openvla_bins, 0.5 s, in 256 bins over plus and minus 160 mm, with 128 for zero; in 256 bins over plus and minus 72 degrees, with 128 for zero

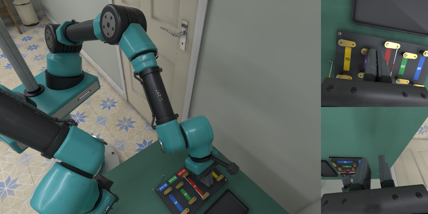R -141 242 512, 18 47 87, -83 -41 39, 19. L 149 237 631, 24 88 41, -79 42 -45, 1. Camera 657, 1 -70 -71

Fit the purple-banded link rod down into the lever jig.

128 128 128 128 128 128 51 128 130 131 128 128 128 0
